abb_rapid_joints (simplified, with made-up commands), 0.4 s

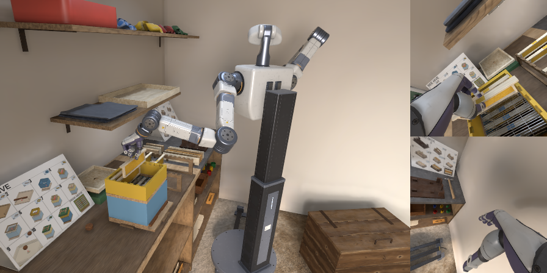R joints 1 140 -38 122 -28 7 155, 412 -470 462, 0 0 -100, 100 0 0, 96, tips 15 -12 123, 21 106 124, 4 106 125, -13 107 122, -28 104 102. L joints -50 22 85 103 65 -71 -15, 65 706 315, 0 0 -100, -72 -70 0, 2, tips 15 -34 124, 16 -59 126, 7 -44 65, -10 -41 58, -22 -41 52. Torso joints 928. Base. Camera -990 971 835, 80 -49 -36, -50 -86 5
T_ROB_R: MoveAbsJ [1.2,140.1,-37.6,122.5,-27.7,6.8,155.0], v10, fine, tool0;
T_ROB_R: g_MoveTo 96.0;
T_ROB_R: Set_thumb [15.0,-12.0,123.1];
T_ROB_R: Set_index [21.1,105.7,124.2];
T_ROB_R: Set_middle [4.0,106.3,125.3];
T_ROB_R: Set_ring [-12.5,106.7,121.6];
T_ROB_R: Set_little [-28.1,104.4,102.2];
T_ROB_L: MoveAbsJ [-50.0,21.7,84.5,102.6,64.6,-70.9,-15.3], v10, fine, tool0;
T_ROB_L: g_MoveTo 2.3;
T_ROB_L: Set_thumb [14.9,-34.2,124.3];
T_ROB_L: Set_index [15.6,-58.8,125.7];
T_ROB_L: Set_middle [6.7,-44.3,64.9];
T_ROB_L: Set_ring [-9.7,-41.3,57.7];
T_ROB_L: Set_little [-21.7,-40.8,52.1];
Set_torso [927.6];
Set_base [0.0,0.0,0.0];

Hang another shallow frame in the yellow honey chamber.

T_ROB_L: MoveAbsJ [-48.0,20.0,82.7,101.3,63.1,-68.0,-16.5], v60, fine, tool0;
T_ROB_L: g_MoveTo 0.0;
T_ROB_L: Set_thumb [15.9,-41.3,122.0];
T_ROB_L: Set_index [16.6,-51.2,123.5];
T_ROB_L: Set_middle [6.6,-44.2,65.0];
T_ROB_L: Set_ring [-9.8,-41.4,57.6];
T_ROB_L: Set_little [-21.1,-40.0,52.6];
Set_base [-0.1,0.1,0.0];
